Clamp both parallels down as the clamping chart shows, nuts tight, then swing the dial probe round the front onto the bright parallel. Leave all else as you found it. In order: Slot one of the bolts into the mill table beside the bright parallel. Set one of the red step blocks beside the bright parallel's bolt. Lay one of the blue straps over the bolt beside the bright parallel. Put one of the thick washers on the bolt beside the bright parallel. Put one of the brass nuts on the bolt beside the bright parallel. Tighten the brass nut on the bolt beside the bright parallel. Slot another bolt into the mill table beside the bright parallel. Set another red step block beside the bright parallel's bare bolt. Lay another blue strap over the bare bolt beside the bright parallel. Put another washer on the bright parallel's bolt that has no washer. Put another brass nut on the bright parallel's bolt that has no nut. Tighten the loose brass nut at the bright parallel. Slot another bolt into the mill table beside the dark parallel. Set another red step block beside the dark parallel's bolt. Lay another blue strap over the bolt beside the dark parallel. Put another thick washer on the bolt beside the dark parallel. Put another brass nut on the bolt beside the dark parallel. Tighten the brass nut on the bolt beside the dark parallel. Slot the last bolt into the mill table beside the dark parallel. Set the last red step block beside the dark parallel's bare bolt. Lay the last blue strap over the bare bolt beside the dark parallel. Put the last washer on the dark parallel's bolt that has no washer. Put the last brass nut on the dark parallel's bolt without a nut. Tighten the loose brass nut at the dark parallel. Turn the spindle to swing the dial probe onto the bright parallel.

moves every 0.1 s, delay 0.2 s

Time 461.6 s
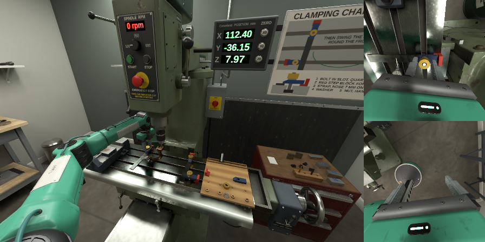C525 R636543243500600500585500447110e644531160 L446630432500600500542500591037e402578350 E532524

L500500498500444500500
L499499499500444499500e502500502
L499499499500444499500
L499498499500443500500
L500499498499444500500
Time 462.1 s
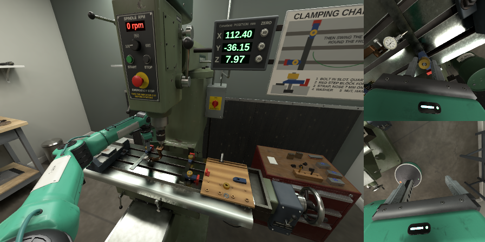C525 R636543243500600500585500447110e644531160 L446630432500600500441500580037e402579350 E532524

L500500498500444500500
L500499499500444500500e502499501
L500498499500443499500
L500498499500443499500
L500500499500444500500
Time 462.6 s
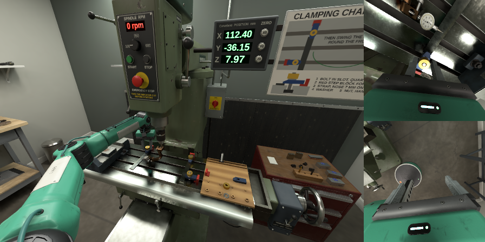C525 R636544243500600500585500447110e644531160 L446630432500600500403500477037e402579350 E532524

L500499499500444500500
L500499499500444500500
L500499499500444500500e502500501
L500499499500444500500
L499498499500444500500
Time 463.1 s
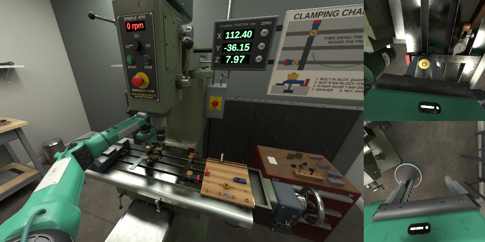C525 R636543243500600500585500447110e644531160 L446630432500600500473500404037e402581350 E532524

L500499498500444500500
L500499499500448500500
L500499499500467499500
hold
hold
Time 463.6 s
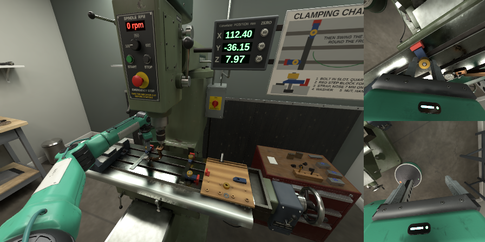C525 R636543243500600500585500447110e644531160 L446630432500600500557500418037e403582350 E532524

hold
hold
L500499499500500500463
hold
hold
hold
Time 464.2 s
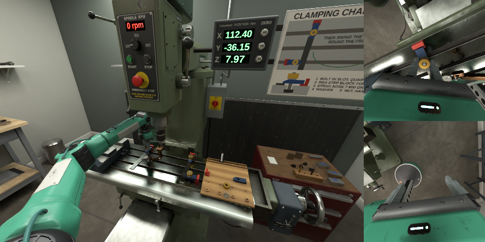C525 R636543243500600500585500447110e644531160 L446630432501600500561499420029e403582350 E532524

L500499499501504500500e501496502
L500499499501523501500
L500499499501545501500
L500499499500555501500
L499499499500556501500
L499499499500556500500
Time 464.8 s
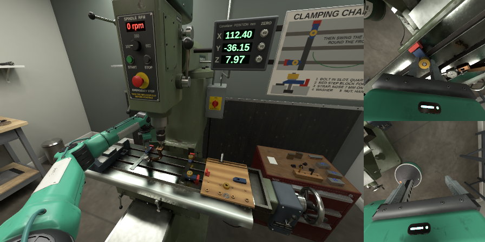C525 R636544243500600500585500447110e644531160 L446630432500600500519500402029e403581350 E532524

L499499499500556500500e500497500
L500499499500556500500
L500499499500557501500
L500499499500556501500
L500499499500556500500e501496501
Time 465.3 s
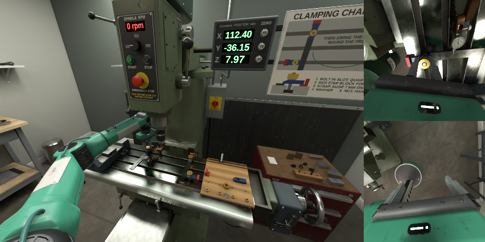C525 R636544243500600500585500447110e644531160 L446630432500600500432500427029e402580350 E532524

L499499499500557500500
L499499499500557500500
L500499499500556501500
L500499499500556501500
L500499499500556500500e501497501
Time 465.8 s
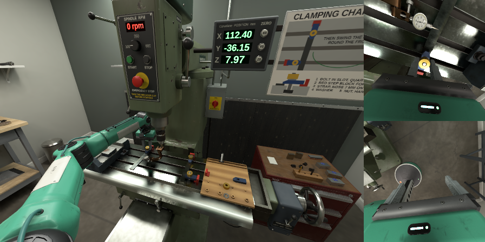C525 R636544243500600500585500447110e644531160 L446631432500600500406500535029e402579350 E532524

L499499499500556500500
L499499499500556500500
L499499499500556501500
L500499499500556501500
L500499499500556500500e502496502
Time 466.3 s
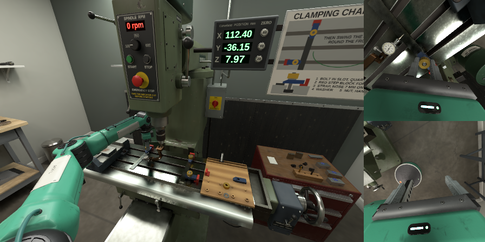C525 R636543243500600500585500447110e644531160 L446630432500600500474500596029e402578350 E532524

L500499499500556500500
L499499498500557500500
L499499499500556500500
L499499499500556500500
L500499499500556501500
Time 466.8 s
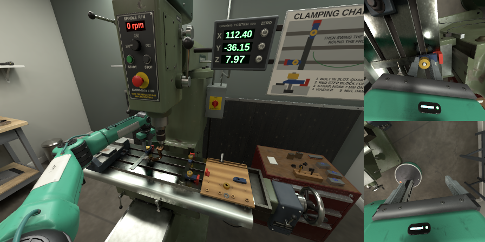C525 R636543243500600500585500447110e644531160 L446631432500600500571500570029e402577350 E532524

L500499499500552501510e502497501
L500499499500533500508
L499499499500512500500
hold
L500498499500496500500
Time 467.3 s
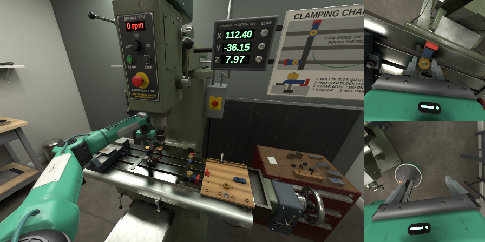C525 R636543243500600500585500447110e644531160 L446631432499600500599501485037e402577350 E532524

L500498499501476499500
L500499499501455499500
L500499498500446500500
L500499498500444500500e503500502
L500499499500444500500
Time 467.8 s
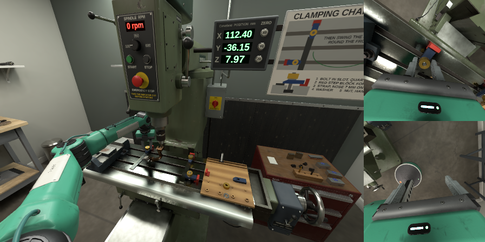C525 R636543243500600500585500447110e644531160 L446631432500600501598500519037e401577350 E532524

L499499499501444500500
L500499499501444500500
L500499499500444499500
L500499499500444499500e503500502
L499499499500444500500
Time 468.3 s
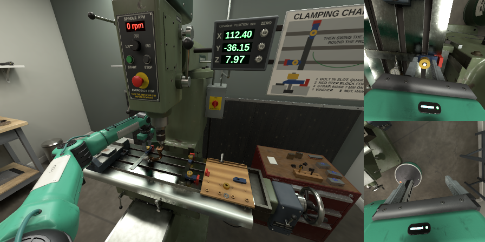C525 R636544243500600500585500447110e644531160 L446631432499600501531500595037e402578350 E532524

L500498499500444500500
L500499498500444499500
L500499499501444499500e501499501
L499499499501443500500
L499498499500443500500
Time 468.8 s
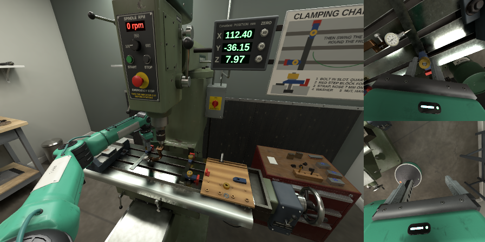C525 R636543243500600500585500447110e644531160 L446631432500600500425500566037e402579350 E532524

L500499498500444499500
L500500499500444499500
L500499499500444500500
L500499499500444500500e503501501
L500499499501444500500
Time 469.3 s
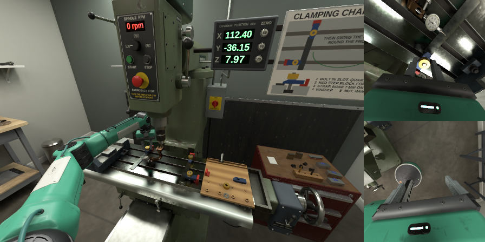C525 R636544243500600500585500447110e644531160 L446631432500600500406500466037e402580350 E532524

L500499499501444499500
L500499498501445499500
L500499498500444500500e502500501
L500499499500443500500
L499498500500443499500
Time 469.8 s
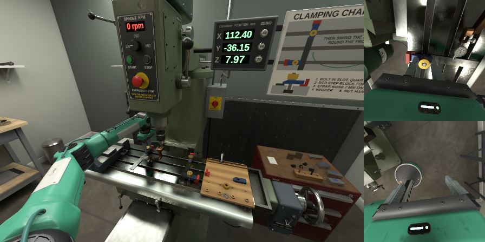C525 R636544243500600500585500447110e644531160 L446631432500600501483501402037e402581350 E532524

L500499499501448499500
L500499498501467500500
hold
hold
hold
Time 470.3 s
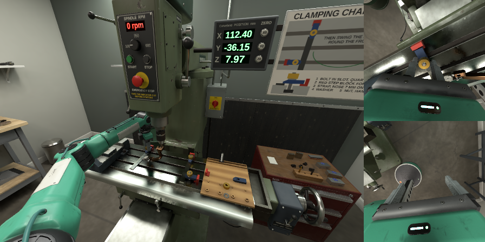C525 R636543243500600500585500447110e644531160 L446631432500600501559501420037e402582349 E532524

L500499499500500500463
hold
hold
hold
L499499499500513500500
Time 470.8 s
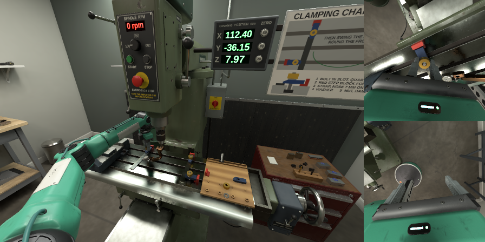C525 R636543243500600500585500447110e644531160 L446631432500600501561501421028e402582349 E532524

L499499500499535500500
L499499500499551500500e503496502
L500499499500556500500
L500499499500556500500
L500499499500556500500
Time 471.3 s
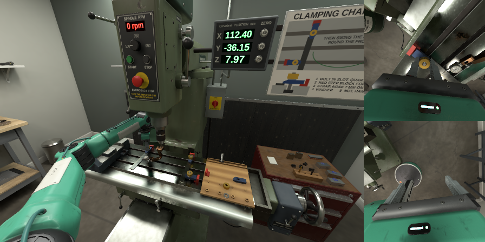C525 R636544243500600500585500447110e644531160 L446631432500600500499500400028e402581350 E532524

L500499499500556500500
L500499499500556500500e502496502
L499499499500557500500
L499499499500556500500
L499499499500556500500
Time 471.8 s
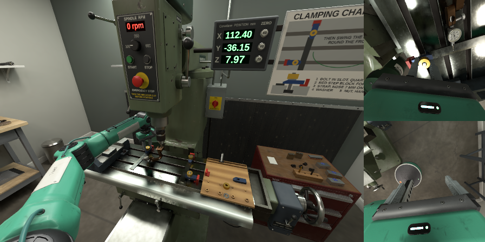C525 R636544243500600500585500447110e644531160 L446631432500600500412500452028e402580350 E532524

L500499499500556500500
L500499499500556501500
L499499499500556501500e502495502
L499499499500557500500
L499499499500557500500
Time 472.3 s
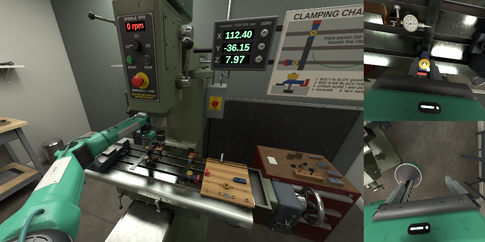C525 R636544243500600500585500447110e644531160 L446631432500600499415500553028e402579350 E532524

L500499499500556500500
L500499499500556500500
L499499499500557500500
L499499499500556500500e501496501
L499499499500556500500
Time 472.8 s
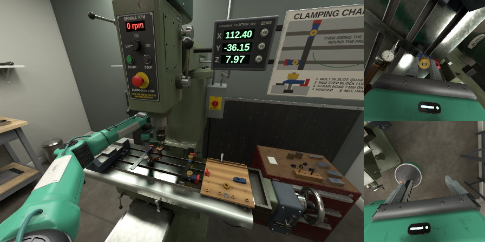C525 R636543243500600500585500447110e644531160 L446631432500600499506501600028e402579350 E532524

L499499499500556500500
L500499499500556500500
L500499499501556500500
L500499499500556500500
L500498499500557500500e501498500
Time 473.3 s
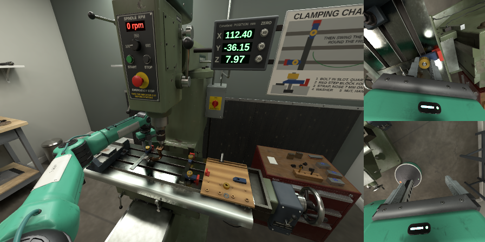C525 R636543243500600500585500447110e644531160 L446631432500600499585501553028e402578350 E532524

L500499499500544499510
L500499499500521499509
hold
hold
L499498499500487500500
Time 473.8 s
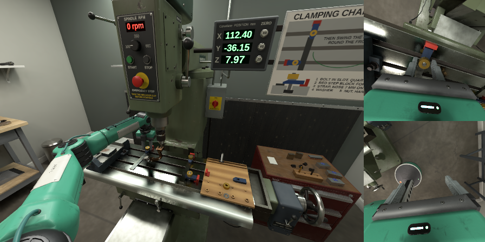C525 R636544243500600500585500447110e644531160 L446631432500600499599500484037e402577350 E532524

L499498499500464500500
L500499499500449500500e502500501
L500500499500444500500
L500499499500443501500
L500499499500444501500
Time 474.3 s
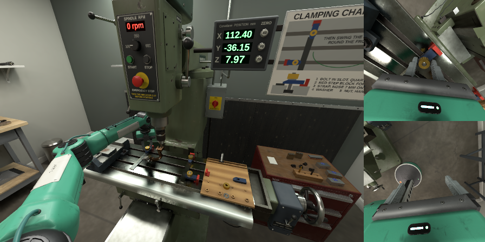C525 R636543243500600500585500447110e644531160 L446631432500600499592500539037e402577350 E532524

L500499499501444500500e502500502
L499499498501444500500
L499498498500444500500
L500499499500444500500
L500499499500444500500
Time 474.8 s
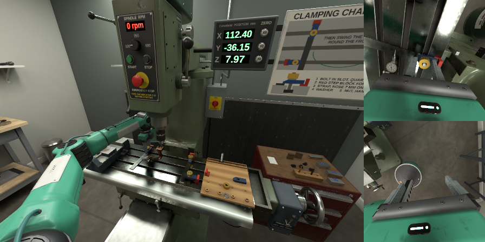C525 R636543243500600500585500447110e644531160 L446631432500600500511500599037e402578350 E532524

L500499499500444500500e502501500
L500499499500444500500
L500499499500444500500
L500499498500444500500e502501501
L500498499500444500500
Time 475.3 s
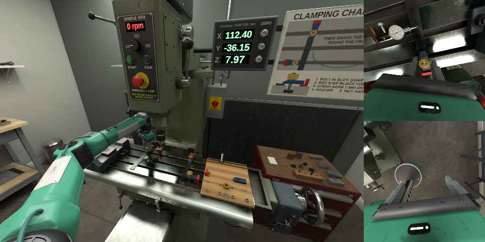C525 R636544243500600500585500447110e644531160 L446631432500600500419500558037e402579350 E532524

L500498499500444500500
L500500499500444500500
L499499499501444500500e501500501
L499499499501443500500
L500498499500443500500
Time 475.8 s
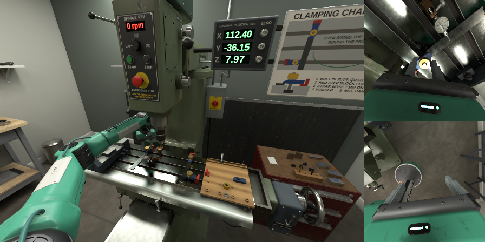C525 R636543243500600500585500447110e644531160 L446631432500600499409499458037e403580350 E532524

L501499499500444500500
L500499499500444500500
L499499498500444500500e501501500
L499499499501444500500
L499499499501444500500
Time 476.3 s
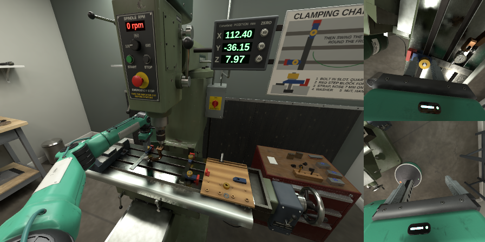C525 R636543243500600500585500447110e644531160 L446631432500600499493499400037e403581350 E532524

L500499499500456500500
L500499499500479500500
hold
hold
hold
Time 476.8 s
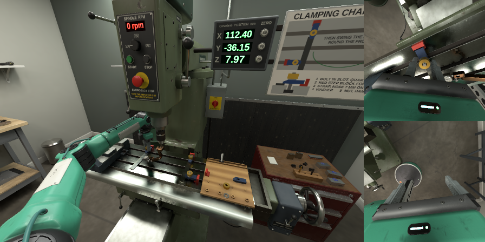C525 R636543243500600500585500447110e644531160 L446631432500600500561500421037e403582350 E532524

hold
L500499499500500500463
hold
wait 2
L500499498500504500500
L500499498500524500500
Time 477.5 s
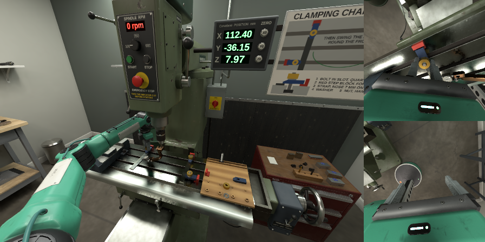C525 R636543243500600500585500447110e644531160 L446631432500600500561500420029e403582350 E532524

L500499498500545500500e500497500
L500499498500554500500
L500499498500556500500
L500499498500556500500
L500499498499556500500e502497501
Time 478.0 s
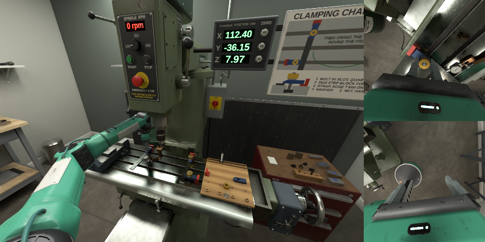C525 R636543243500600500585500447110e644531160 L446631432500600500509500400029e402581349 E532524

L500499498499556500500
L500499499499556500500
L500499498500557500500
L500499498500557500500e501497501
L500499499500556500500
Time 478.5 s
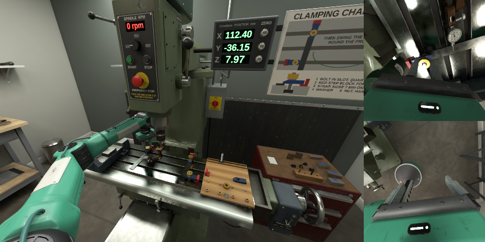C525 R636544243500600500585500447110e644531160 L446631432500600500418500443029e402581350 E532524

L500499499500556501500
L500499499500556501500
L499499499500556500500e502497502
L499499499500556500500
L499499499500556500500
